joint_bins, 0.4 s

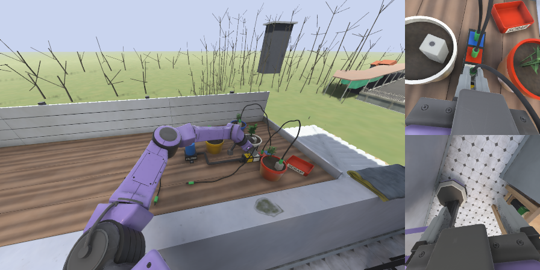R joints 159 -17 -58 79 72 -128 -4, 407 -423 374, 0 0 -100, 0 -100 0, 94. L joints 106 37 56 62 126 40 137, 746 229 57, 56 -43 -71, -61 -80 1, 12. Torso joints 732. Base. Head 41 33. Camera 118 59 548, 63 56 -54, 66 -75 0

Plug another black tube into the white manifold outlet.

128 128 128 128 128 128 128 255 136 139 123 144 124 125 133 74 128 128 128 128 128 128
